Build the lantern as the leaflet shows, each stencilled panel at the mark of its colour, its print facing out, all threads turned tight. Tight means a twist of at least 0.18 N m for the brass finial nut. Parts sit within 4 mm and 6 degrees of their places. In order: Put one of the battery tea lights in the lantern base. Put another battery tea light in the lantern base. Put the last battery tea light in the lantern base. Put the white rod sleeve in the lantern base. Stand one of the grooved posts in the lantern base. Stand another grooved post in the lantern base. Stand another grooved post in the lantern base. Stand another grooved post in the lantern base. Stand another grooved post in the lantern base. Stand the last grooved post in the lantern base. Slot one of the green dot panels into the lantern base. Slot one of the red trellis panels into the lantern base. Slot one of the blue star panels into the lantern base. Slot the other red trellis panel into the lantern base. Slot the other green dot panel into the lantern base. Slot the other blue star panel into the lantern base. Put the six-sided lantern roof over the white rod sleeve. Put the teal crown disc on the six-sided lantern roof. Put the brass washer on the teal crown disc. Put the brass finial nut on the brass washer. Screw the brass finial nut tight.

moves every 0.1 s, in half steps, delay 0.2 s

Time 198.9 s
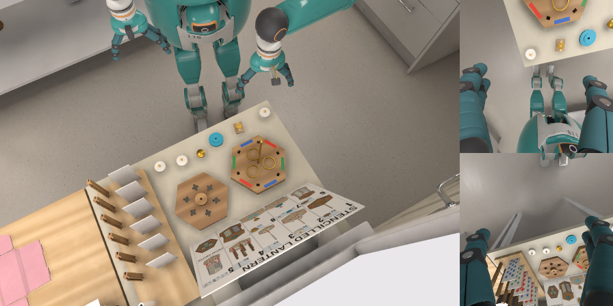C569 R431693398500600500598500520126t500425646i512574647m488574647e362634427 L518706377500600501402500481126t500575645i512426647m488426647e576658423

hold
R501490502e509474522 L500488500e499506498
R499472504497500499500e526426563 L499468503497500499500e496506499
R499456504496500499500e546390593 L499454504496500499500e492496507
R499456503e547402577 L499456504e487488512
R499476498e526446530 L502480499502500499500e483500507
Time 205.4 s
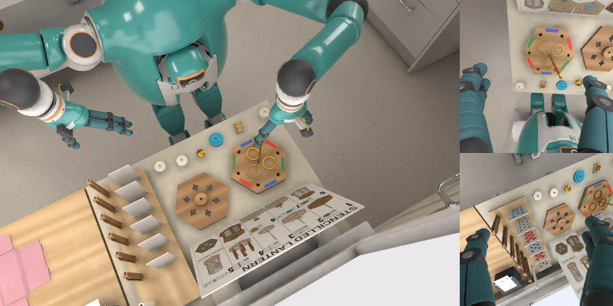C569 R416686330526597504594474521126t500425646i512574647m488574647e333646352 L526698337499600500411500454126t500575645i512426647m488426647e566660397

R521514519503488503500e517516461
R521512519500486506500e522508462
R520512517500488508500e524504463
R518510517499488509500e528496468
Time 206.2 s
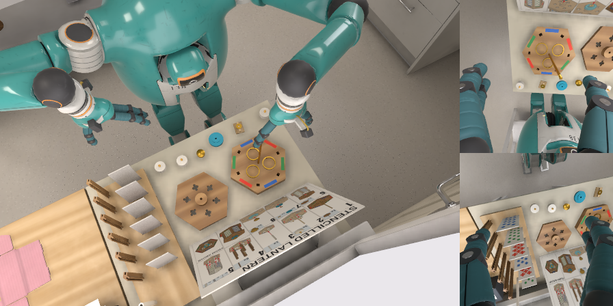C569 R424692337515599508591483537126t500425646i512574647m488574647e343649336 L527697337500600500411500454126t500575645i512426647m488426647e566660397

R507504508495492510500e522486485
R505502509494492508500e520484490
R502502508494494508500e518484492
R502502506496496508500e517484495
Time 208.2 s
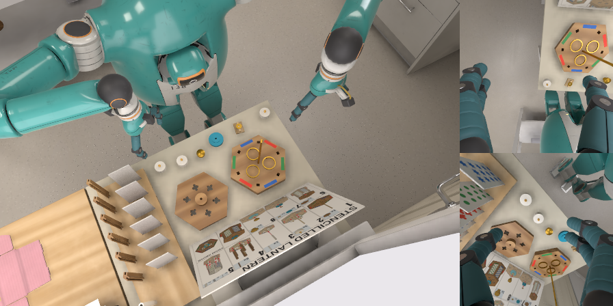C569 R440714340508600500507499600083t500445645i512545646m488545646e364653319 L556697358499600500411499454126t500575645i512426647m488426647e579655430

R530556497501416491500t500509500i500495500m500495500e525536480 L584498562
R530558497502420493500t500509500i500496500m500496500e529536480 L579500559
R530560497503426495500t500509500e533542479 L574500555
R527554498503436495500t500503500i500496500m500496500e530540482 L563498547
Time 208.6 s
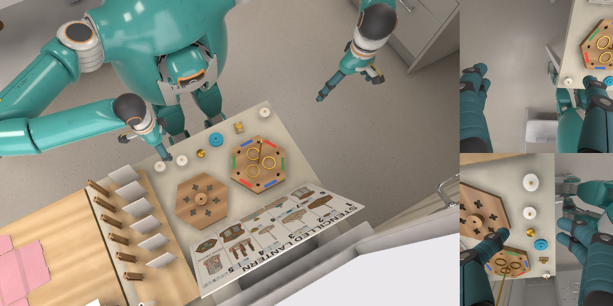C569 R447727339511599508446499584062t500456646i512535647m488535647e370662314 L574697372499600500411499454126t500575645i512426647m488426647e580655446

R520552498503450497500t500513498i500488498m500488498e527538485 L552502538502500499500
R512542498501466497500t500502500i500499500m500499500e518528490 L536500527
R506528500501480497500t500513498i500493499m500493499 L522498518
R500516500t500498501i500506501m500506501 L511500509
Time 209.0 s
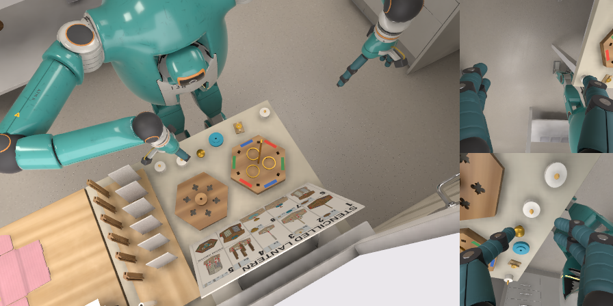C569 R452738339508599515415499553044t500466645i512528646m488528646e376669311 L587697381499600500411499454126t500575645i512426647m488426647e579655454

R500504500
Rt500495501
hold
R500502500
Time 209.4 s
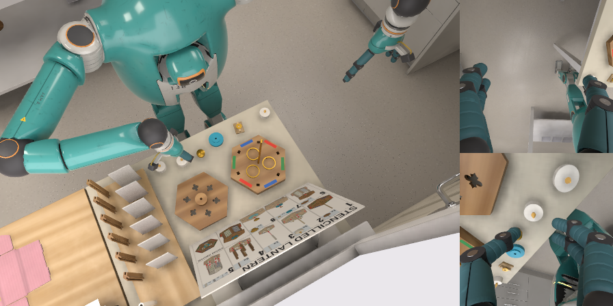C569 R452741339508598516412500548047t500467646i512532647m488532647e376671311 L590697383499600500411500454126t500575645i512426647m488426647e579655455

R501510497
R503524497
R505540494
R505548494
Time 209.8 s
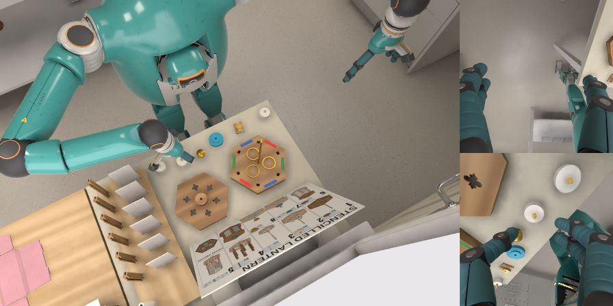C569 R453744339508598515412500548050t500466646i512533647m488533647e377672310 L590697383499600500411500454126t500575645i512426647m488426647e579655455

R503546497
R500536500
R498524501
R500514500
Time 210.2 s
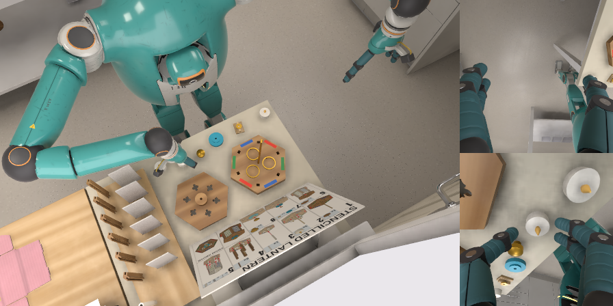C569 R454754338508598516412500548050t500466646i512533647m488533647e378678310 L590697383499600500411500454126t500575645i512426647m488426647e579655455

hold
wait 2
Rt500505500i500495500m500495500
hold
Rt500505500i500495500m500495500
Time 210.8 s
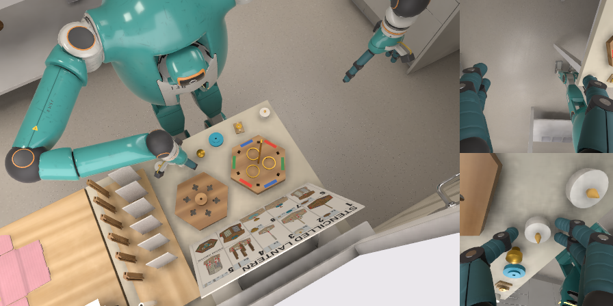C569 R454755338508598515412500548050t500466646i512533647m488533647e378679310 L590697383499600500411500454126t500575645i512426647m488426647e579655455

Rt500505500i500495500m500495500
Rt500505500i500495500m500495500
Rt500505500i500495500m500495500
Rt500505500i500495500m500495500
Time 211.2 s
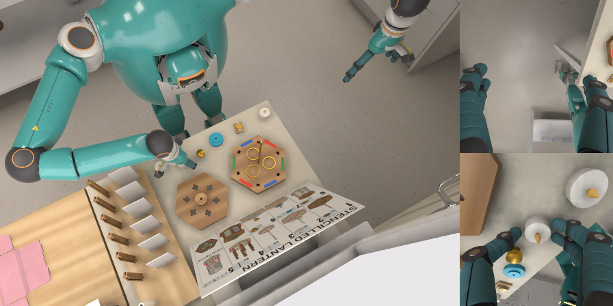C569 R454755338508598515412500548037t500473646i512527647m488527647e378679310 L590697383499600500411500454126t500575645i512426647m488426647e579655455

Rt500505500i500495500m500495500
Rt500501500i500499500m500499500
Rt500507497i500495498m500495498
Rt500513495i500490497m500491497
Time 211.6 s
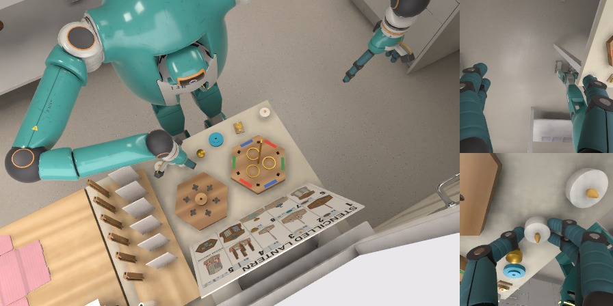C569 R454755338508598515412500548030t500476646i512523647m488523647e378679310 L590697383499600500411500454126t500575645i512426647m488426647e579655455

Rt500517494i500487496m500487496
R500492500
R500474500i500487496
R516458497
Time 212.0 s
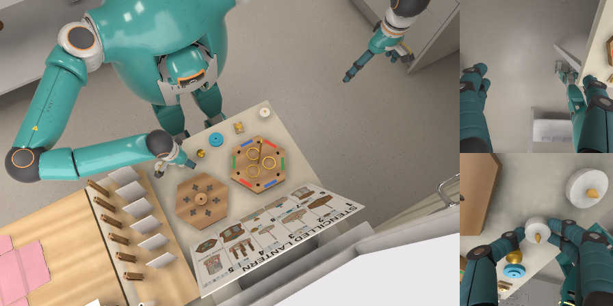C569 R453755338508598516412500548027t500478645i512522647m488522646e378679310 L590697383499600500411500454126t500575645i512426647m488426647e579655455

R544450493
R577456486500502500500e572480488
R603470480500504500500
R617484480500504500500
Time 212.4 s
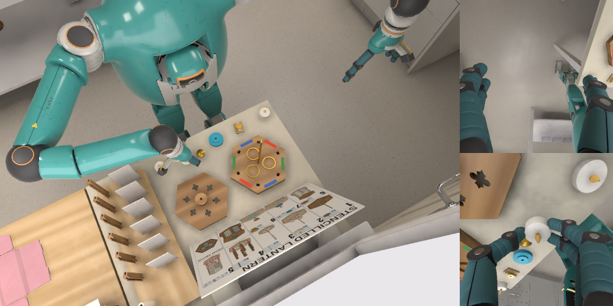C569 R460746337508598515413500548027t500478645i512522647m488522646e382676309 L589697383500600500411500454126t500575645i512426647m488426647e579655455

R623494478498504501500
R621498479498504501500
R617500480499504498500
R603500482499504498500
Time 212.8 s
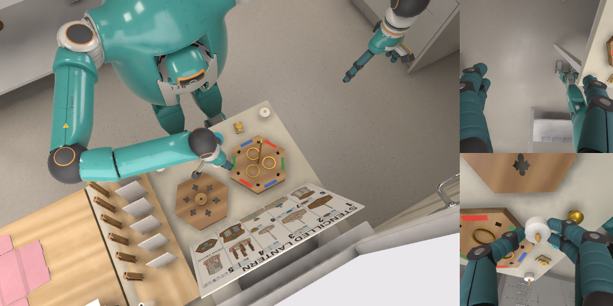C569 R489743332508599515414499551027t500478645i512522647m488522646e411676309 L590697383500600501411500454126t500575645i512426647m488426647e579655455

R585500484
R561504487497502499500
R534510494
R514512498
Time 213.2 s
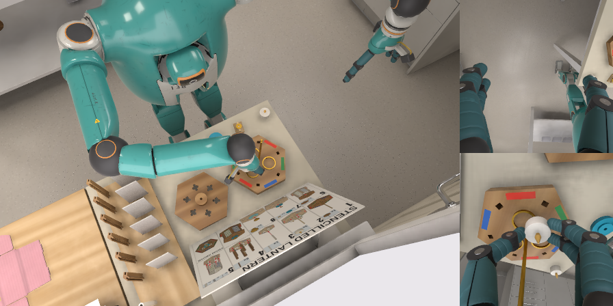C569 R507743329508598516415498553027t500478645i512522647m488522646e426678313 L590697383500600501411500454126t500575645i512426647m488426647e579655455

R503508497
R499504498499500498500
hold
hold
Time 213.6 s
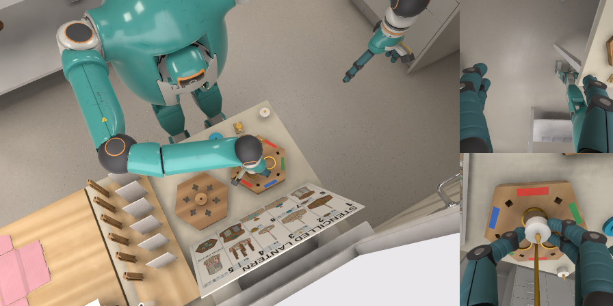C569 R510745328509598515415500553027t500478645i512522647m488522646e430679314 L590697383499600500411500454126t500575645i512426647m488426647e579655455

hold
R502502499499500503500
R506508498499500504500
R506514498499500504500
R502516499
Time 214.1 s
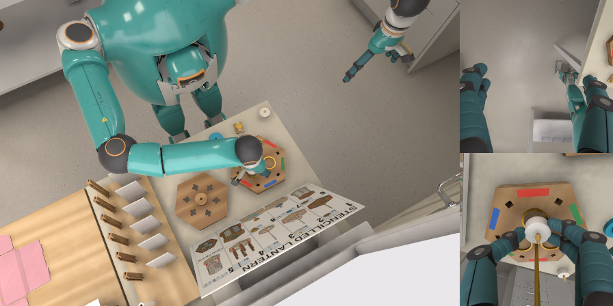C569 R511745328508599514415499553027t500478645i512522647m488522646e432680315 L590697383499600500411500454126t500575645i512426647m488426647e579655455

R499514498
R499510498
R500508500
R501506502
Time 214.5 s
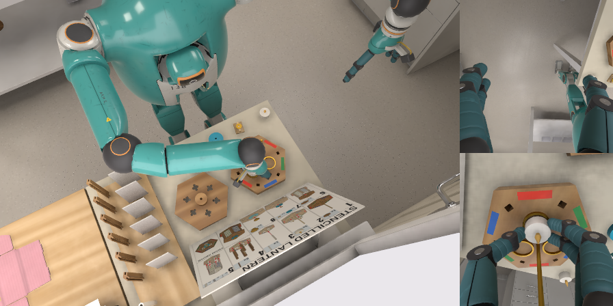C569 R511748328507599514415498553027t500478645i512522647m488522646e433681315 L590697383499600500411500454126t500575645i512426647m488426647e579655455

R500504500
R500504500
R500506500
R500506500
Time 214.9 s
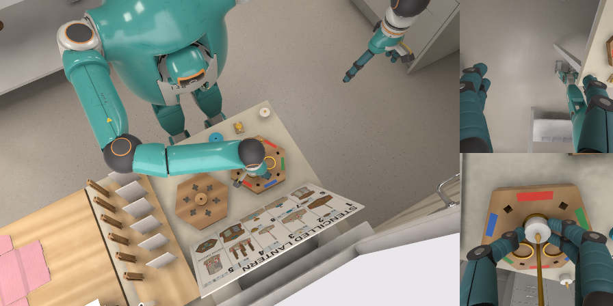C569 R511749328507599514415498553027t500478645i512522646m488522646e433682316 L590697383499600500411500454126t500575645i512426647m488426647e579655455

R500506500
hold
hold
R500500500
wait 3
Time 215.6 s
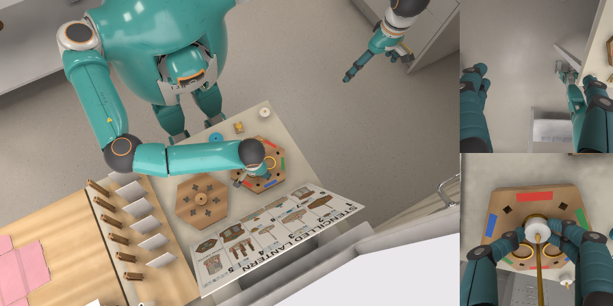C569 R511749328506599514415498553027t500478645i512522646m488522646e433682316 L590697383499600501411500454126t500575645i512426647m488426647e579655455

R500500500
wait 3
Rt500511496i500491497m500491497
R500504500t500503499i500497499m500497499
R500506500t500499500i500501500m500501500
Rt500498500i500502500m500502500
Rt500497500i500503500m500503500
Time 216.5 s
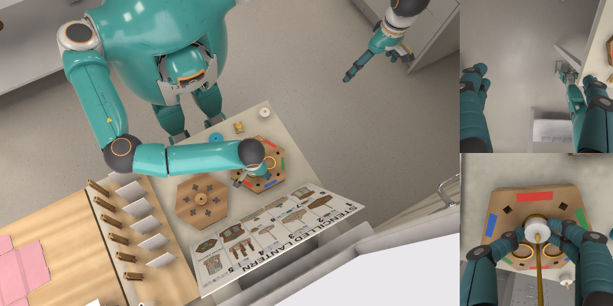C569 R511750328507599514415498553029t500477645i512523646m488522647e433682316 L590697383499600500411500454126t500575645i512426647m488426647e579655455

R500504500t500496500i500504500m500505500
Rt500489500i500510500m500509500
Rt500489500i500512500
Rt500493500i500512501
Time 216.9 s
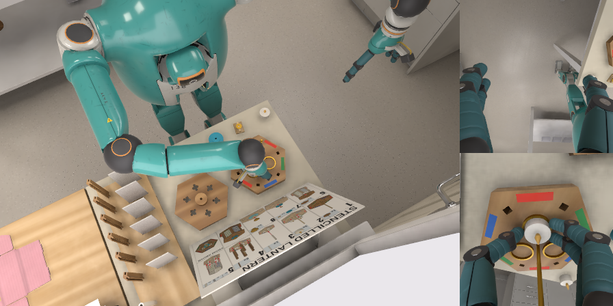C569 R511750328507599514415498553039t500471645i512526646m488528647e433682316 L590697383499600500411500454126t500575645i512426647m488426647e579655455

Rt500498500i500509501
Rt500501500i500507501
Ri500505501
R498498501
R497484499i500503501
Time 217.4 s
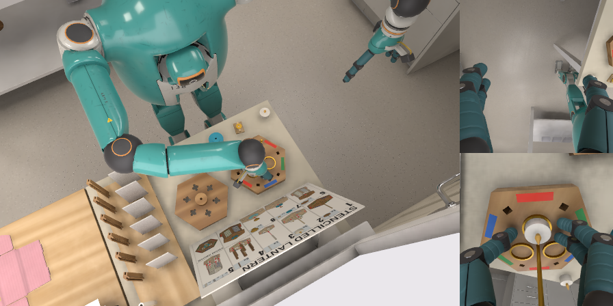C569 R511750328506599514415498553052t500465645i512536646m488533647e433682316 L590697383499600500411500454126t500575645i512426647m488426647e579655455

R496466495500500500500
R485444498500496500500i500496500
R467436508500488500500i500494499
R436454530500476500500
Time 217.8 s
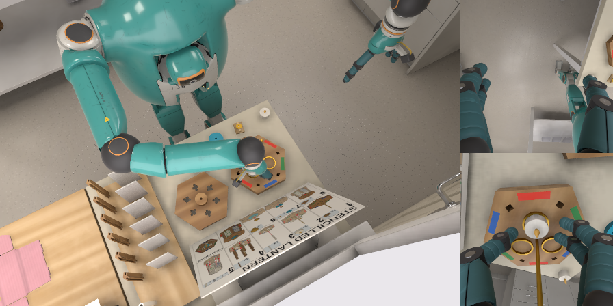C569 R509743328506599514415498552053t500466645i512538647m488533647e431678314 L590697383499600500411500454126t500575645i512426647m488426647e579655455

R415478556502468499500i500497500
R424494580502462499500
R455498598502456499500
R506500605502452499500
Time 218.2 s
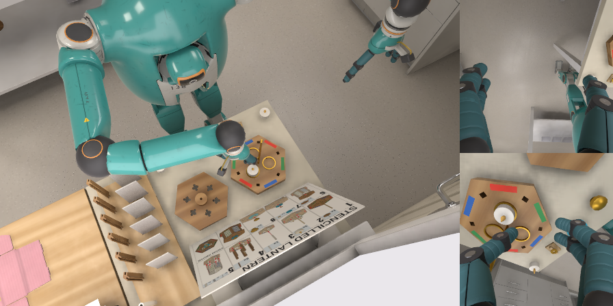C569 R494736339504599515405499532050t500466645i512533647m488533647e419674310 L589697383499600500411500454126t500575645i512426647m488426647e579655455

R549500604502452499500
R577500598503452501500
R583502591502454499500
R581504584501460497500
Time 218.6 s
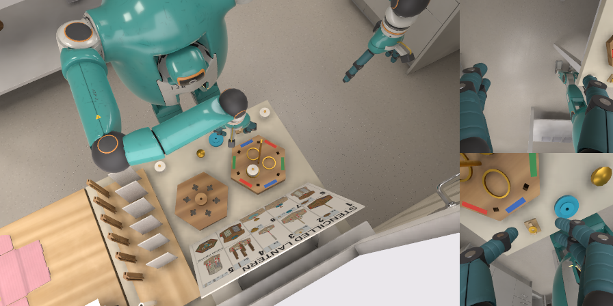C569 R499736359499599516400499500050t500466645i512533647m488533647e429674314 L590697383499600500411500454126t500575645i512426647m488426647e579655455

R576506575501466497500
R566510563502472499500
R549514550499480498500
R530518528499490498500
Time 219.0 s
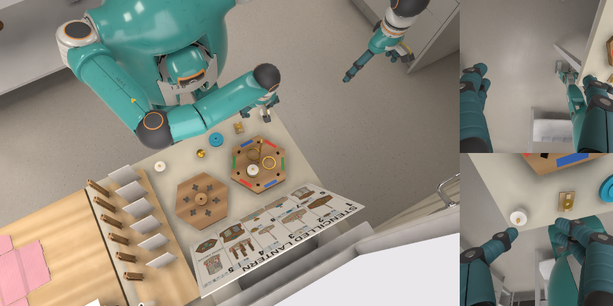C569 R518738378494598517405499468050t500466645i512533647m488533647e456677332 L590697383500600500411500454126t500575645i512426647m488426647e579655455

R514518512499496498500
R504512505
R501504502
hold
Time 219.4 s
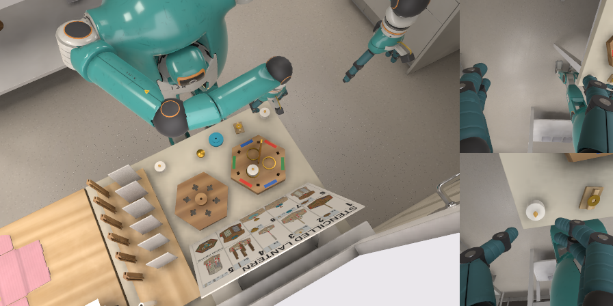C569 R522741382494599516407500463050t500466645i512533647m488533647e460678337 L589697383499600500411500454126t500575645i512426647m488426647e579655455

hold
R502512499
R503526497502500499500
R503540497
R503548497
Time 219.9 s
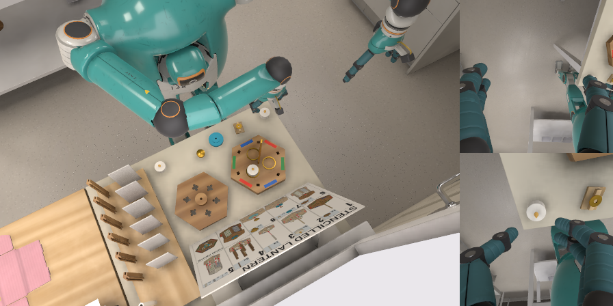C569 R522743382494599516407500464050t500466645i512533647m488533647e460680337 L590697383499600500411500454126t500575645i512426647m488426647e579655455

R502546499
R500536500
R500524500
R500514500
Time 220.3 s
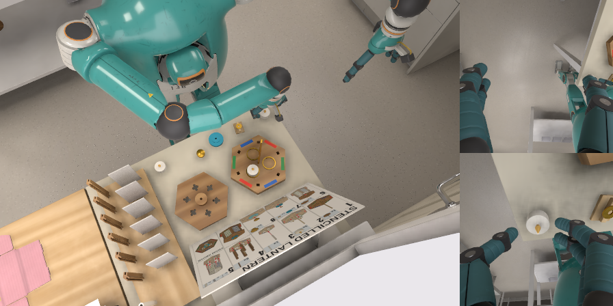C569 R523753382494598517407500464050t500466645i512533647m488533647e460686338 L590697383499600500411500454126t500575645i512426647m488426647e579655455

hold
hold
hold
Rt500505500i500495500m500495500
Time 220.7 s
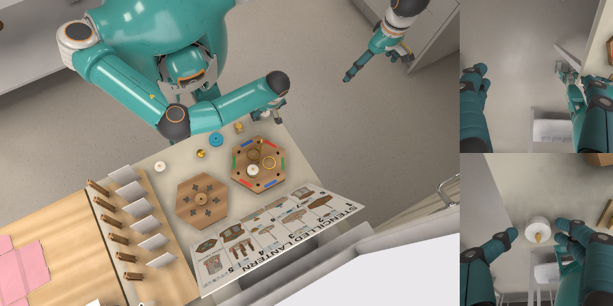C569 R523755382494598517407500464050t500466645i512533647m488533647e460686338 L590697383499600500411500454126t500575645i512426647m488426647e579655455

hold
Rt500505500i500495500m500495500
Rt500505500i500495500m500495500
Rt500505500i500495500m500495500
Rt500505500i500495500m500495500
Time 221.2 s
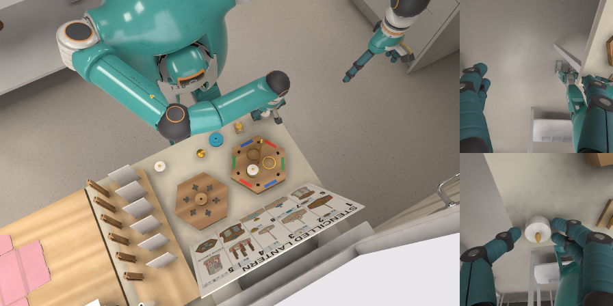C569 R523755382494598517407501464039t500471645i512528647m488527647e460686338 L590697383499600500411500454126t500575645i512426647m488426647e579655455

Rt500505500i500495500m500495500
Rt500504500i500495500m500495500
Rt500499500i500499500m500495500
Rt500505498i500495498m500496498
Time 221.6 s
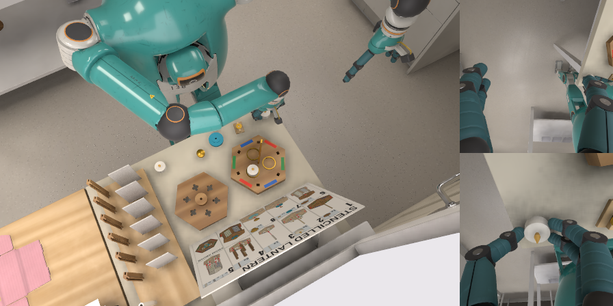C569 R523755382494598517407501464030t500476646i512523647m488522647e460686338 L590697383499600500411500454126t500575645i512426647m488426647e579655455

Rt500512496i500491497m500492497
Rt500516495i500490497m500491497
R500492500500498500500
R500478500i500489497m500491497
R502462487500490500500t500514495m500490497
